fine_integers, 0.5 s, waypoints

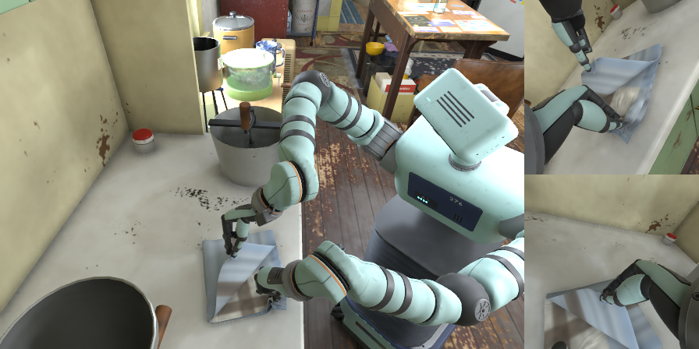R 709 -197 81, 40 20 -89, 24 -97 -11, 0, tips 13 33 106, 14 44 106, 5 38 53. L 686 -96 19, -5 -3 -100, -44 90 0, 0, tips 12 -32 106, 14 -43 106, 5 -37 56. Camera 928 146 625, -50 -57 -65, -76 65 1
70916,-19687,8138,-28889,-3077,-6469,0,1329,3264,10552,1435,4376,10572,531,3778,5273,68645,-9554,1937,6988,-30051,228,0,1204,-3175,10550,1387,-4336,10557,537,-3685,5598

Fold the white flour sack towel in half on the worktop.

70896,-19690,8169,-28887,-3073,-6469,0,1395,4561,10106,1587,3233,10133,532,3780,5263,68698,-9527,4296,6992,-30057,235,0,1343,-4292,10192,1553,-3376,10216,538,-3786,5263
